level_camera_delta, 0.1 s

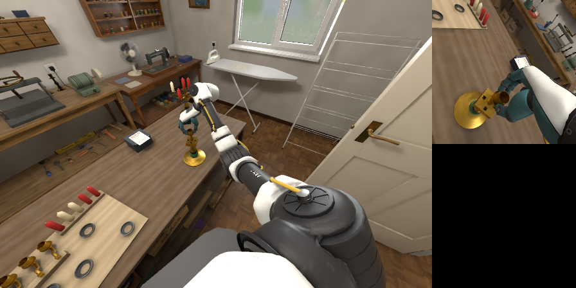R -133 485 558, 0 100 0, -100 0 -9, 25, tips 14 26 124, 24 66 126, 6 66 125, -10 40 65, -22 39 59. Base. Head -37 46. Camera 696, 0 72 69, 100 0 0

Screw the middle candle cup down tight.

R500505499500558500485t502507498i499496499m500498499r500500498l501500499 B500500500 E500500
